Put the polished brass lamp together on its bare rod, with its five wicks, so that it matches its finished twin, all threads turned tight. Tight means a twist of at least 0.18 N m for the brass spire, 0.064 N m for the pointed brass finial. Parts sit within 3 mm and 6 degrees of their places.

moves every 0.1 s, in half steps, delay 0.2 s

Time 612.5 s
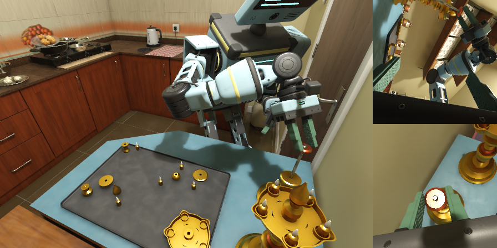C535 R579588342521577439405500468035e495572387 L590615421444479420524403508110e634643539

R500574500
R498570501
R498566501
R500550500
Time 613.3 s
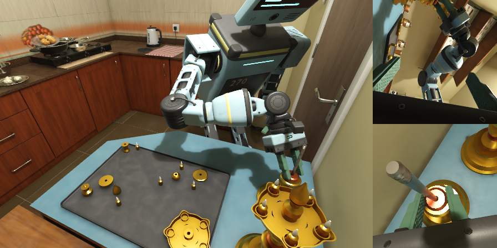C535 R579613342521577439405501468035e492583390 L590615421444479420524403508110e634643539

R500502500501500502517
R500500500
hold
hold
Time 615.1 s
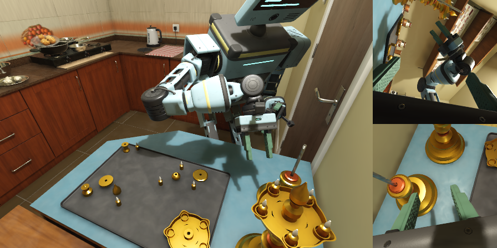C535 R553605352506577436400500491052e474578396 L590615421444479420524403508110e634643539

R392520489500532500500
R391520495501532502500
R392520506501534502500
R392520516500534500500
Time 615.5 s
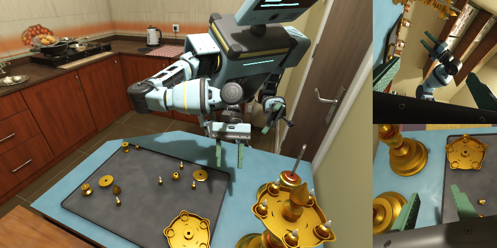C535 R530609348491577436401501515052e461576406 L590615421444479420524403508110e634643539

R396518527500534500500
R398518537500534500500
R401520549501534502500
R406520558501532502500
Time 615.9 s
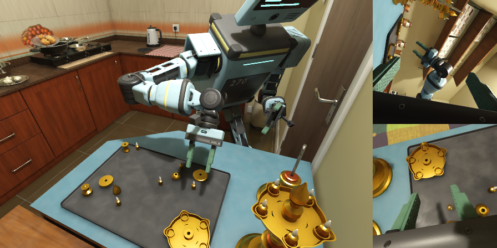C535 R506614351475577441408500539052e450572417 L590615421444479420524403508110e634643539

R413518564500532500500
R417516569500530500500
R420516573502528499500
R420516575502528499500e477456570
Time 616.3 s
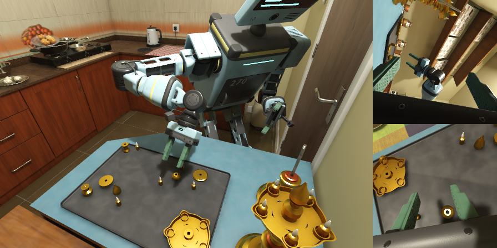C535 R486618363462576448420500560052e441564430 L590615421444479420524403508110e634643539

R421516577500528500500
R423516576500528500500
R423516576502526501500
R421516577502526499500
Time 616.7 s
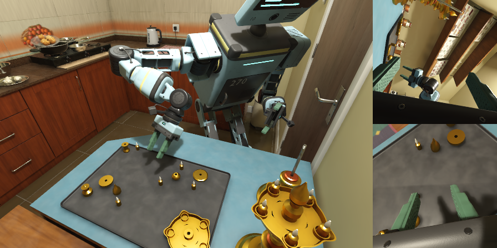C535 R468621378452577457434501575052e436553446 L590615421444479420524403508110e634643539

R422516574500526500500e501460568
R421516570500526500500
R421516560500524500500
R420516548500522500500
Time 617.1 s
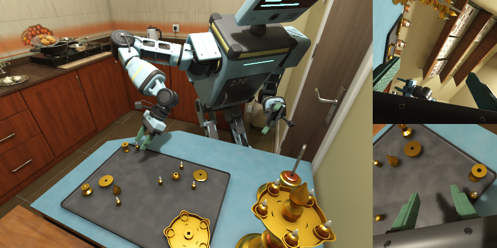C535 R451625395444577468450500587052e435543460 L590615421444479420524403508110e634643539

R429516535500518500500
R444512525502514499500
R466506513502508499500
R485502506
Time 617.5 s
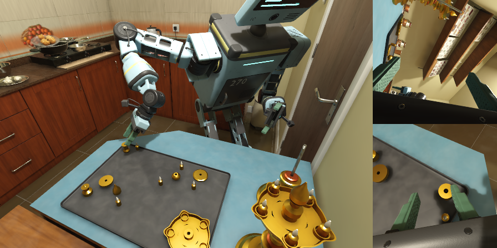C535 R433629406440577478466501594052e437537471 L590615421444479420524403508110e634643539

hold
hold
hold
R504516501
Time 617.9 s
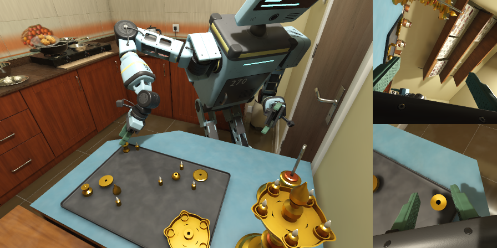C535 R430629408439577480468500595052e437536472 L590615421444479420524403508110e634643539

R507532504
R505540503
R502536499
R500522500
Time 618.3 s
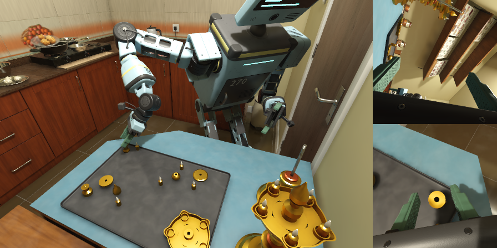C535 R431633408439577480468500595052e436538470 L590615421444479420524403508110e634643539

hold
hold
R500500500
R500500500500500500460
R500500500500500500460
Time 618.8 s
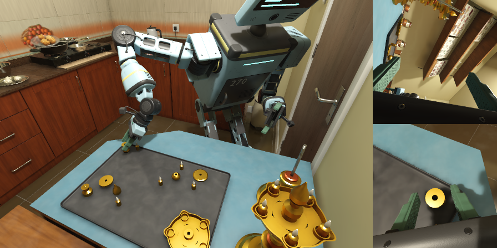C535 R431637408439577480468500595052e435540466 L590615421444479420524403508110e634643539

R500500500500500500460
R500500500500500500471
hold
hold
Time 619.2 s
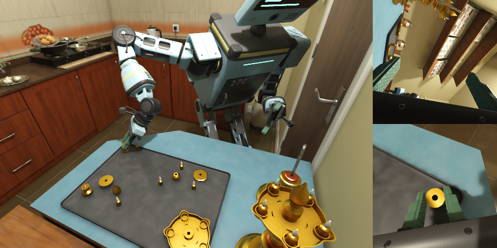C535 R431637408439577480468500595029e435540466 L590615421444479420524403508110e634643539

R500498500
R500482500
R500462500
R502436499
R505418497500496500500e515468548
R524420481500490500500
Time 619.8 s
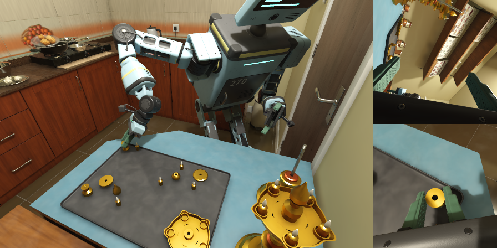C535 R431634408440577480468500595029e436538469 L590615421444479420524403508110e634643539

R546436461499484502500
R568466443501478502500
R580488434500474500500
R585498430500472500500
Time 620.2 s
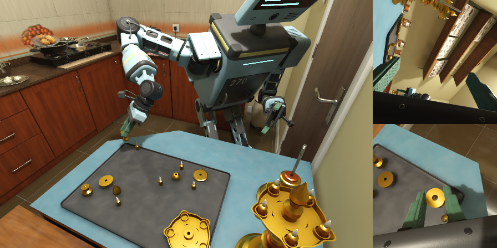C535 R436618404441577475462500592029e438533475 L590615421444479420524403508110e634643539

R586500432500472500500
R587500430500472500500
R585500430498472501500
R588500432498470501500
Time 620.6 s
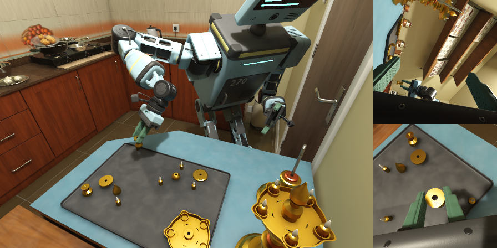C535 R454616390447577465444499583029e436540460 L590615421444479420524403508110e634643539

R588496434500470500500
R589492435500472500500
R592488439499470498500
R594482442499470498500
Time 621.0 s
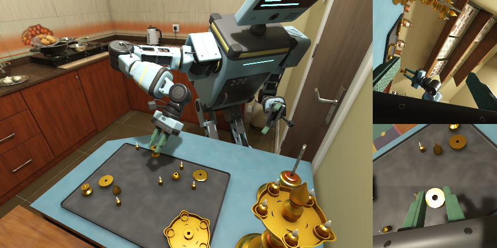C535 R473616375455577454428499569029e437552443 L590615421444479420524403508110e634643539

R596478448498470501500
R595472452498470501500
R596468456500470500500e544542433
R596462463500470500500
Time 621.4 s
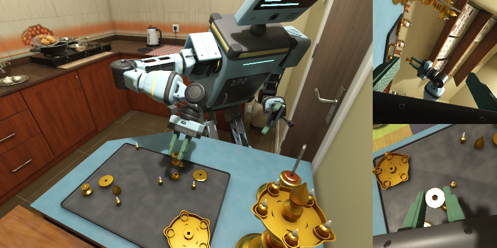C535 R493612362467577445415500552029e442565427 L590615421444479420524403508110e634643539

R597458468498470501500
R596454473499470498500
R597450475499470498500
R594446480500472500500
